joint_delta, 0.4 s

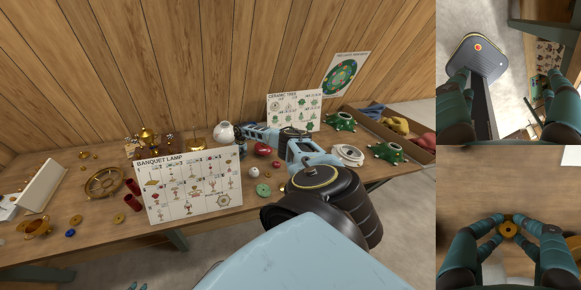R joints 43 58 -62 52 -101 65 108, 459 -529 778, 0 0 -100, 47 88 0, 12, tips 19 -14 131, 19 14 131, -19 16 131, -19 -16 131. L joints -42 12 0 132 -150 81 -40, 239 171 793, 11 -37 -92, 67 -65 35, 112, tips 19 66 131, 19 -66 131, -19 -66 131, -19 66 131. Torso joints 756. Base. Head -42 45. Camera 112 -55 1459, 53 -47 -71, -67 -74 0

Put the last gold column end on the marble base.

R500510502514503504504488t499511495i500483493m500483493r500517493 B500500500
